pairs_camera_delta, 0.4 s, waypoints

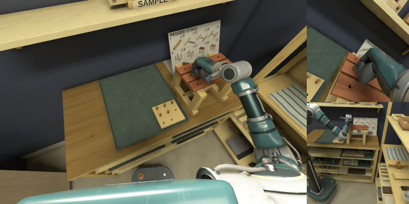R 205 -149 645, -21 26 94, -39 -91 16, 0, tips 21 44 80, 17 48 125, 6 44 74, -10 40 66, -23 39 60. Base. Head -4 59. Camera 1584, 0 -51 -86

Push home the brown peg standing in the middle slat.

position x=+0 y=+9 z=+11 rotation rx=-0.2 ry=+0.0 rz=+0.0 thumb thumb_x=+1 thumb_y=+0 thumb_z=+0 index index_x=+0 index_y=+1 index_z=+0 middle middle_x=+0 middle_y=+0 middle_z=+0 ring ring_x=+0 ring_y=+0 ring_z=+0 little little_x=+0 little_y=+0 little_z=+0 | base forward=+0 left=+0 turn_left=+0.0
